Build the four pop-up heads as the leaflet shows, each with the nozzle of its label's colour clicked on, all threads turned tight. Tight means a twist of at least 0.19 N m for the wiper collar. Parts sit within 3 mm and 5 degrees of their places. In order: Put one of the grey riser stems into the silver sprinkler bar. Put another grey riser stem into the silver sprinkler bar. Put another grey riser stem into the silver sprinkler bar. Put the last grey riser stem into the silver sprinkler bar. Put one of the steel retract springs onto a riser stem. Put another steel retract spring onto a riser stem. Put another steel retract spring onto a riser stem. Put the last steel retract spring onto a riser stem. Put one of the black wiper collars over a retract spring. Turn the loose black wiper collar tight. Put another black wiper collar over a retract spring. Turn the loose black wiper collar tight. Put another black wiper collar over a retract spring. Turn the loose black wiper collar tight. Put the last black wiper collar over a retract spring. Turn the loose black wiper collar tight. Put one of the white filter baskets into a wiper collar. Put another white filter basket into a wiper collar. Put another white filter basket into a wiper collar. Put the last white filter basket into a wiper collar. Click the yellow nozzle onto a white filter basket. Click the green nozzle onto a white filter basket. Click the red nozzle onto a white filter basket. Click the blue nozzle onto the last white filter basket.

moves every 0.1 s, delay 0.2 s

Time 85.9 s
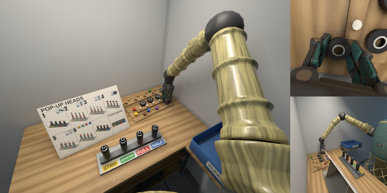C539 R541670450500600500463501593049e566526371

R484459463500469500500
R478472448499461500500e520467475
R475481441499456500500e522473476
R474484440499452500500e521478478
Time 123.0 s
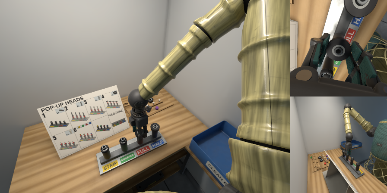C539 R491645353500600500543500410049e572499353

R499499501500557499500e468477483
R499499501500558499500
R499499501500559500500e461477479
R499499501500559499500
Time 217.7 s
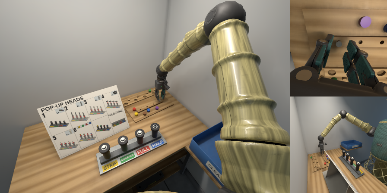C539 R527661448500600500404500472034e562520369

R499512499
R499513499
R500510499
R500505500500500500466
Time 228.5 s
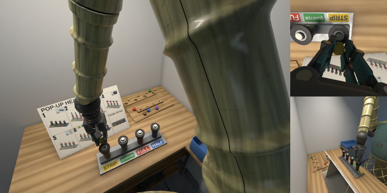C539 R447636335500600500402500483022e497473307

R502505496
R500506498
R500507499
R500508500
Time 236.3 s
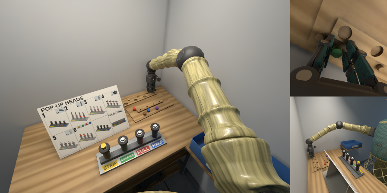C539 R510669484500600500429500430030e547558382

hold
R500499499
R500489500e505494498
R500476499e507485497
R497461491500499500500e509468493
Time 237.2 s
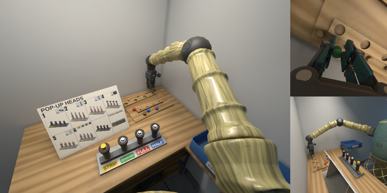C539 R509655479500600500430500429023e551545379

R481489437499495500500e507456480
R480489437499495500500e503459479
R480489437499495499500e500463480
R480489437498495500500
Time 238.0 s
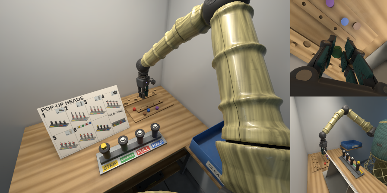C539 R493643428500600501441500420023e555507361

R480490438499495500500e489473478
R480490438499494500500e489475478
R480490438499494500500e486476477
R479490437499495500500e484476475
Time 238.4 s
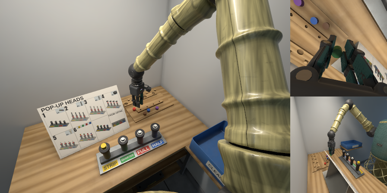C539 R485639401500600501447501415023e550493351

R479489437499495500500
R479490437499495500500
R479490439499495500500
R481491444499496500500
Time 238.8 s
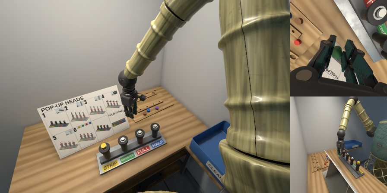C539 R477634374500600501454501411023e542482339

R484492450499497500500
R487498459499498501500e487492486
R489504470499498501500
R494509483
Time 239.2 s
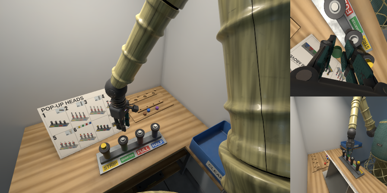C539 R470631353501600501459501409023e532474327

R497511493
R499507498
hold
hold
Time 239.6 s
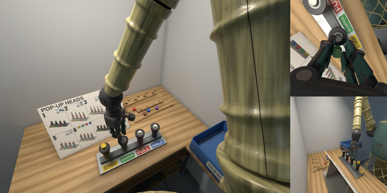C539 R467634341500600500461500408023e527473325

R500500499
hold
R506500499
R512500498
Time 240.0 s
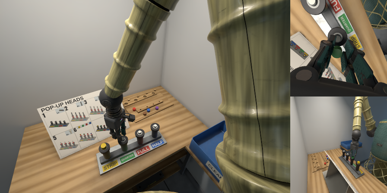C539 R467634341500600500461500408023e526474325

R514501498
R512502498
R508503499
R504504499
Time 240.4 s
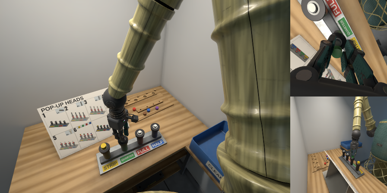C539 R471635341499600500461500408023e528473325

R501505499
R500507500
R500507500
R500507500
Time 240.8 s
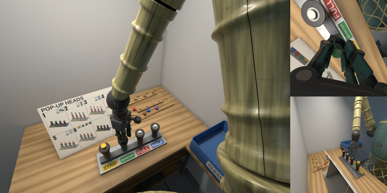C539 R473636340500600500461500408023e528473325

hold
hold
hold
hold
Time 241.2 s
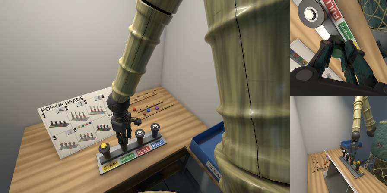C539 R473639340500600500461500408023e525474325

hold
hold
R500501500
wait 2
R500504500
R500507500
R501510500
R501512500
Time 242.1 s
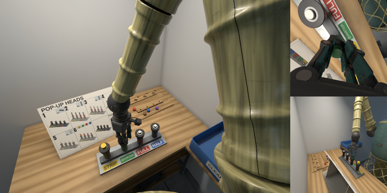C539 R473639341499600500461500408023e524474326

R500513500
R500515500
hold
R500513500
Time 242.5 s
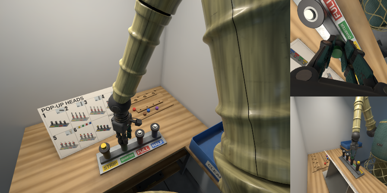C539 R473640341498600501461500408023e523474326

R500508500
R500502500
R501498500
R501495499
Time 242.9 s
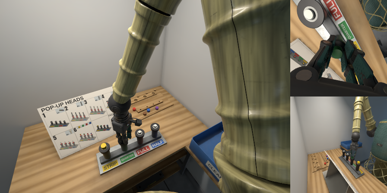C539 R473640341499600501461500408023e523474326

hold
hold
R500498500
R500499500500500500515
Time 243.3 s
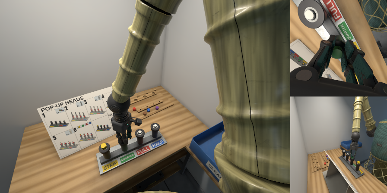C539 R474639340500600500461500408023e524474325

hold
hold
hold
R500499500
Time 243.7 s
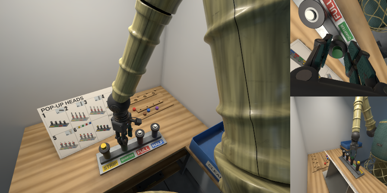C539 R473639341500600500461500408038e524474325

R500490500
R500479502
R500468513500504500500e537492496
R501466527500508500500
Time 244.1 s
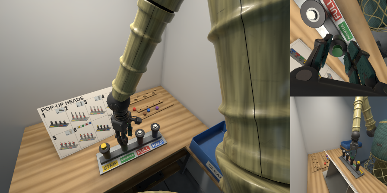C539 R474636341500600500461500408038e526473325

R502480544500512500500
R503497558500514500500
R502507564500515499500
R502509565500516499500e499521528
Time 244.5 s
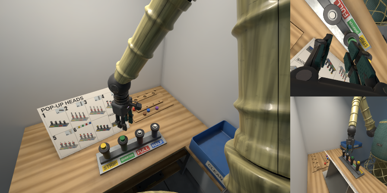C539 R474625352500600500452500412038e539471325

R503508563500517500500e499521528
R504508563501518500500e496521526
R503509564501518500500
R502511564501518500500
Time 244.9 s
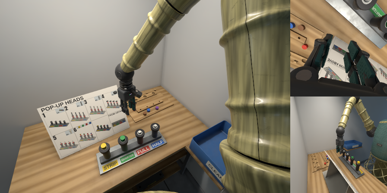C539 R475628382500600499430499429038e541480337

R502516562501518500500
R503524558501517499500
R502537549502516499500
R501548540502515500500
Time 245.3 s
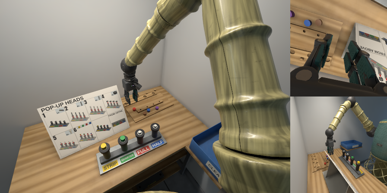C539 R476634410500600499413499450038e538491348

R500552526501512500500e483539526
R501550514501510500500
R501540505501506500500
R499526500502503500500
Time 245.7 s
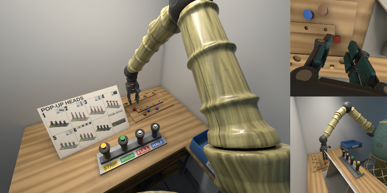C539 R477654424500600499405500468038e530507360

R498512499
R499503499
hold
hold
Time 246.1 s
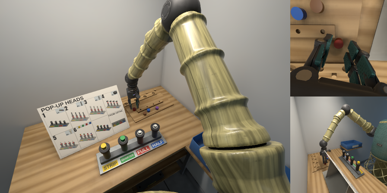C539 R477663426500600500404500473038e526515364

R500505500
R500511500
R500514500
R500513500
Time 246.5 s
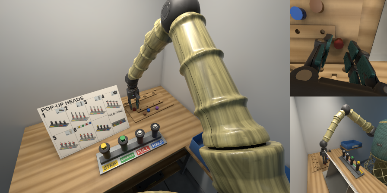C539 R477665426500600500404500473038e525515365

R500509499
R500504499500500500474
hold
hold
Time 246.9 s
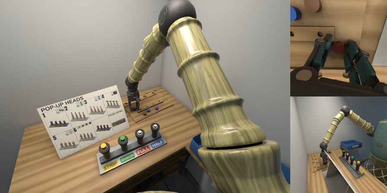C539 R477670425500600500404500473038e524519366

hold
hold
hold
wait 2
R500499500
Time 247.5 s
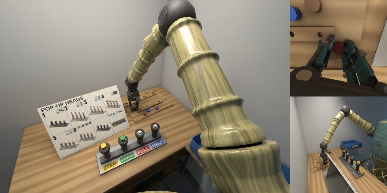C539 R477670425500600500404500473022e523519366

R500488500
R500474498500499500500
R501458488500497500500
R503450475500495500500e519459477
